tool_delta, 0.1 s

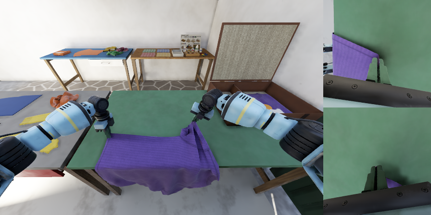R 207 498 456, -15 97 21, 89 23 -40, 3. L -306 533 367, 1 98 -20, -2 20 98, 3. Base. Head 0 41. Camera 1379, 0 66 76, 100 0 0

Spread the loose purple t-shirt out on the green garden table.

R504499504500499500499 L500505502501500500497 B544501501
